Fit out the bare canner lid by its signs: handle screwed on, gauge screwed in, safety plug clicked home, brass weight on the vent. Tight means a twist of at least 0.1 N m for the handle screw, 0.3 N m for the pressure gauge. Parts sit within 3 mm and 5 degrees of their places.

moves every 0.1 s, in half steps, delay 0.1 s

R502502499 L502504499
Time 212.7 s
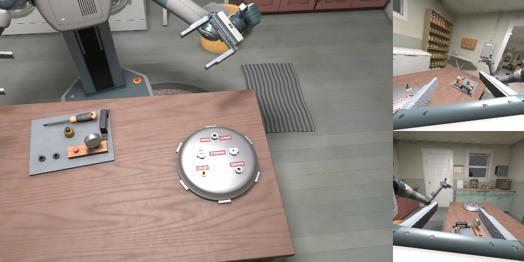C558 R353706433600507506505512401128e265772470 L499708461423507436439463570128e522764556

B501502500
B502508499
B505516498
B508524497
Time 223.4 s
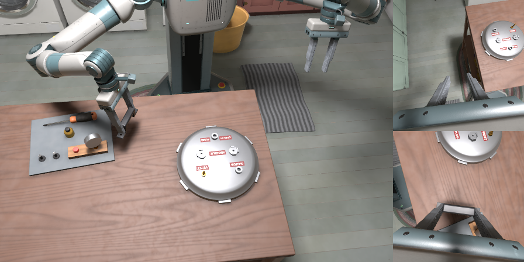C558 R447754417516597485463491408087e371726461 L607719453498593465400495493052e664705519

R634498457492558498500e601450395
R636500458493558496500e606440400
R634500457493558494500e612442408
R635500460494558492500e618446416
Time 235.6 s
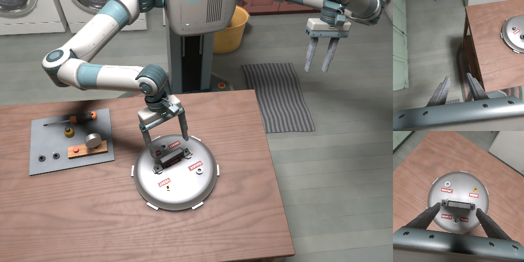C558 R481746389517595474416500445112e394705439 L607719453498593464400495493052e664705519

hold
hold
R499518498
R500536492500498500500
R503556488
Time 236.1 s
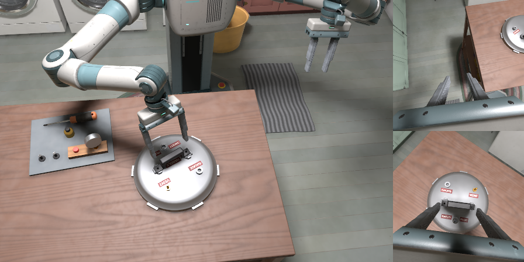C558 R481747388517595474417500445112e394706439 L607719453498593464400495493052e664705519

R506560485
R508554488500498500500
R506540491
R503524495
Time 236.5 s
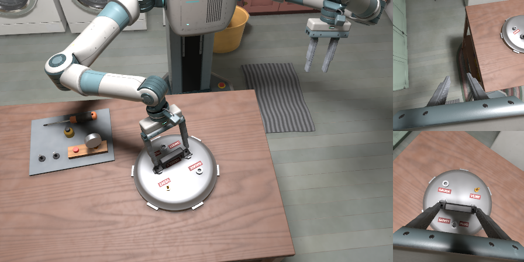C558 R482756386517595474417500444112e395711438 L607719453498593464400495493052e664705519

hold
hold
R499502502
R499502502501500498460
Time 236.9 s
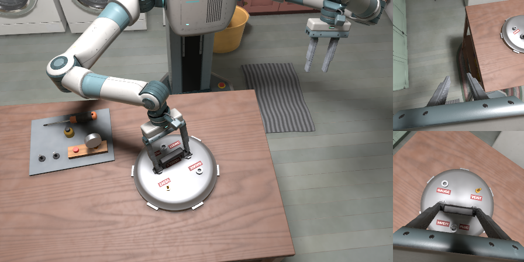C558 R483758385517595474417500444112e396712438 L607719453498593464400495493052e664705519

R499500502501500498460
R498500501500500500460
R498500501500500500490
R499500502500500500490
R499500502500500500490
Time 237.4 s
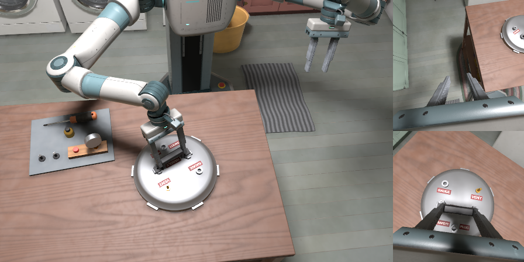C558 R483759385517595475417500444088e395712438 L607719453498593464400495493052e664705519

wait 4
R499492502498502499500
R499486502
R500484500500506500500
R502488501502508501500
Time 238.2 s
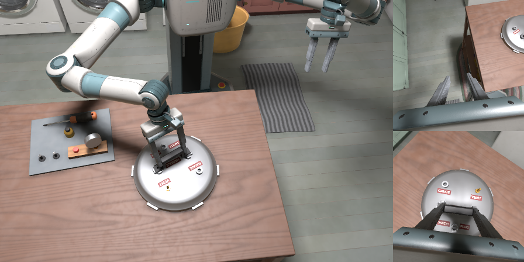C558 R483757385517595474417500445088e396711438 L607719453498593464400495493052e664705519

R502494501502508501500
hold
hold
hold
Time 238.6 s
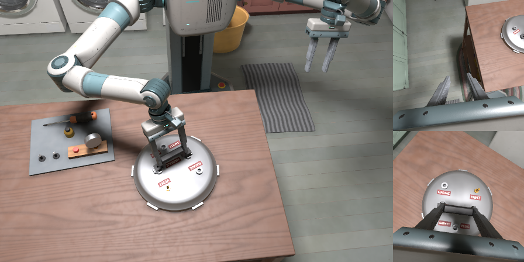C558 R483756385516595474415500448088e397710437 L607719453498593464400495493052e664705519

R499502502491500494500
R501504502483500485500
R499506504477500479500
R498508508477498477500
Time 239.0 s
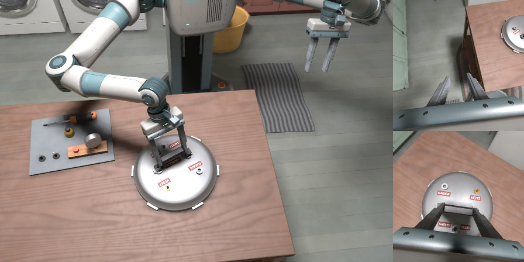C558 R483756385522592467415501448088e392713440 L607719453497593464400495493052e664705519

R496510507483498485500
R497508505490500491500
R498506501
R496504499
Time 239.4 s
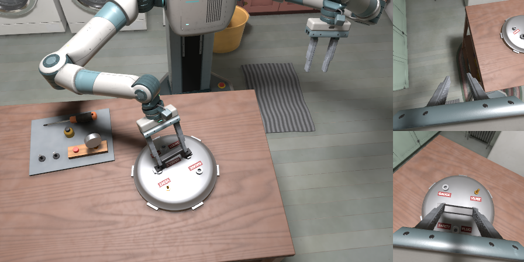C558 R483757386528587460415503447088e387715444 L607719453498593464400495493052e664705519

R496504499
R494504498
R496506499499500502500
R498508501498500506500
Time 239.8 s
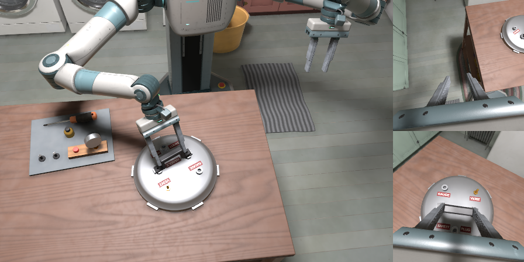C558 R482758385528587460415503447088e386715444 L607719453498593464400495493052e664705519

R499508504
R498506506
R496504507
hold
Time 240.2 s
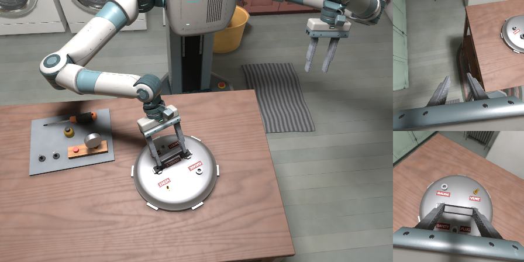C558 R482758386525588459415500447088e387715444 L607719453498593464400495493052e664705519

R497506503511502505500
R500506500520500512500
R502508499527500516500
R505508497527500516500
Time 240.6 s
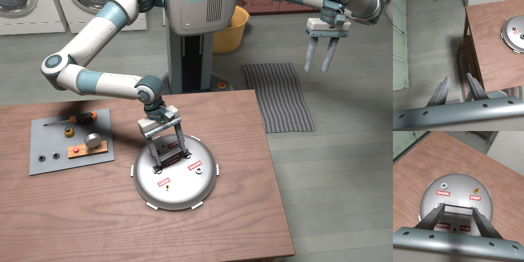C558 R482758386520592466415500448088e392714441 L607719453498593464400495493052e664705519

R505510497
R504510499
hold
hold
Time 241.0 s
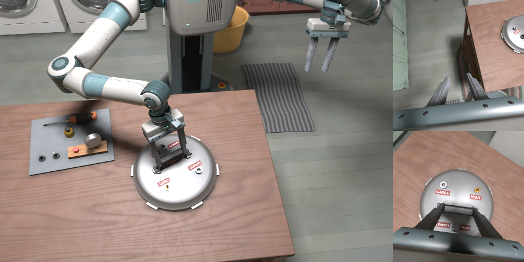C558 R482759385515595473415498448088e396712438 L607719453498593464400495493052e664705519

R501508502503500497500
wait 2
R501506502
hold
R503506505503502497500
hold
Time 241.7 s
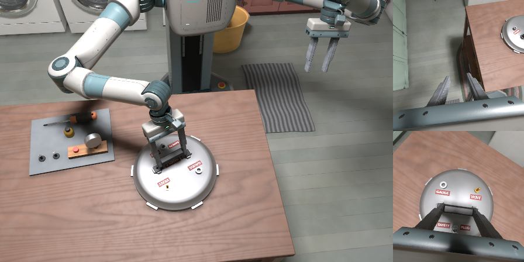C558 R483759385515595473415498448088e397712438 L607719453498593464400495493052e664705519

R502506507503504497500
R503506505
hold
R503508505
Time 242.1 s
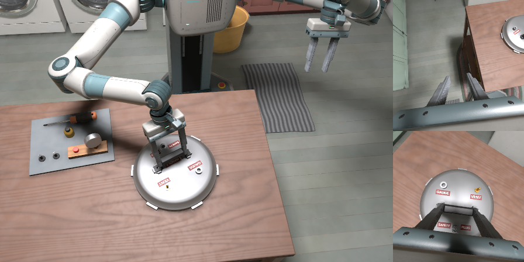C558 R483759385514595473414499449088e397712438 L607719453498593464400495493052e664705519

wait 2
R499506502501500498500
R499504502500500500500
R504504501
R512504503500504500500
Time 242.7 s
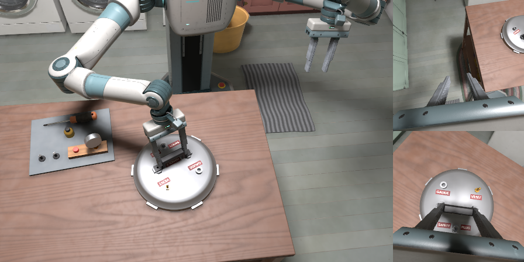C558 R483759385514595472414498449088e397712437 L607719453498593464400495493052e664705519

R521504506500506500500
R533504509501510498500e529494485
R544502514501512498500
R552502516501514498500
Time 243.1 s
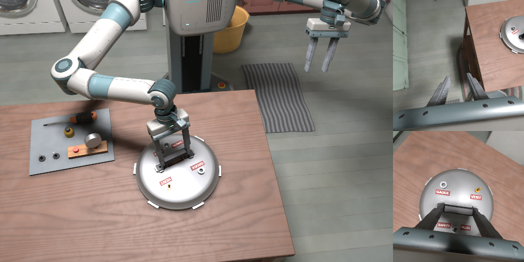C558 R487759386512595471411497454088e401711435 L607719453498593464400495493052e664705519

R557502518501516498500
R558502516501516498500
R558502516501516498500
R557502518501516498500
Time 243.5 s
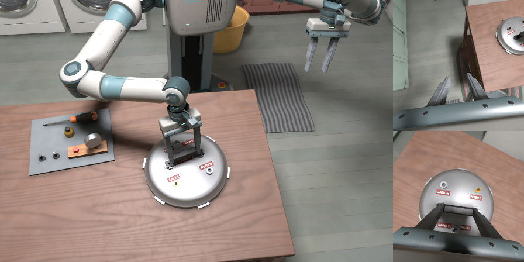C558 R496759388509595471408497462088e409712432 L607719453498593464400495493052e664705519

R557502518501516498500
R559502518501516498500
R558502516501516498500
R558502516501516498500
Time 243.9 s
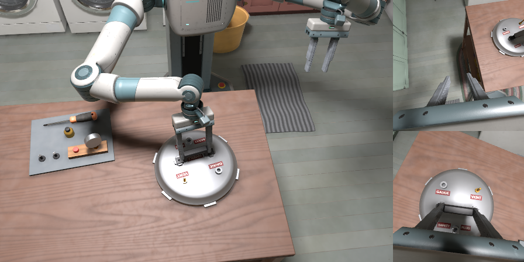C558 R505759391506595470404497471088e419712429 L607719453498593464400495493052e664705519

R558502516501516498500
R558502516499516498500
R554502515498516499500
R550502514501514498500
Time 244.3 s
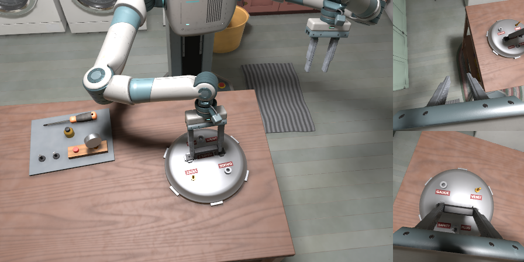C558 R514759393504595469402497480088e429712426 L607719453498593464400495493052e664705519

R544502512501512498500
R537500510501510498500
R528500510
R521500508499506498500
